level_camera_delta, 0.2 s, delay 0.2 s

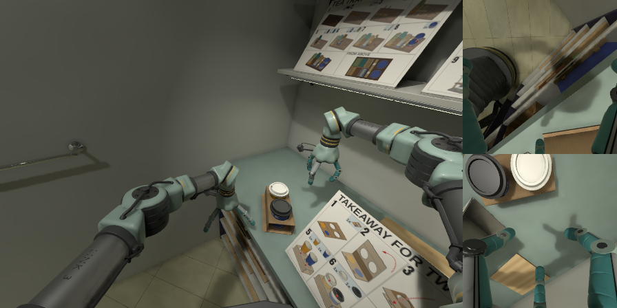R 351 456 538, 0 100 0, 75 0 66, 90, tips 0 -53 146, 46 26 147, -46 26 146. L -17 622 464, 0 100 1, -16 -1 99, 142, tips 0 109 127, 93 -54 131, -95 -55 129. Base. Camera 655, 0 55 84, 100 0 0

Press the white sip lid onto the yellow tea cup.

done
